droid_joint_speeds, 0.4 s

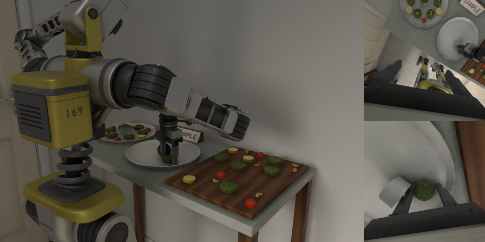R joints 61 23 -81 108 -117 95 -82, 358 -37 20, 0 0 -100, -29 -96 0, 61. L joints 125 64 -70 140 -47 108 -83, 218 218 332, 14 3 -99, 20 -98 0, 110. Torso joints 453. Base. Camera -491 -678 462, 79 54 -27, 56 -83 0

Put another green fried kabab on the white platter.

[0.07, 0.06, 0.15, 0.17, 0.14, 0.18, 0.05, 0.45, 0.00, -0.01, 0.00, 0.00, 0.00, 0.00, 0.00, 0.00, -0.001, 0.000, 0.000, 0.000]
